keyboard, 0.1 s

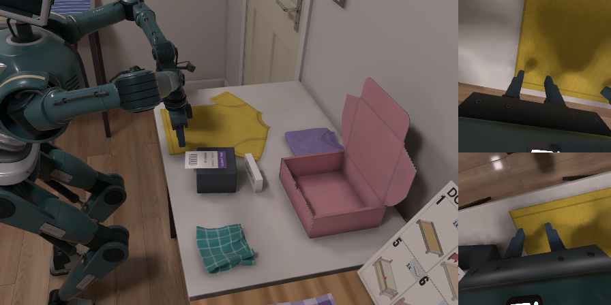R -127 799 1096, 8 100 1, -23 1 97, 42. L -173 798 1275, 7 100 2, 23 0 -97, 42. Base. Camera 830, 2 61 79, 100 -3 0

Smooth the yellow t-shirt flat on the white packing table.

R> d1 f3 L> d1 f4
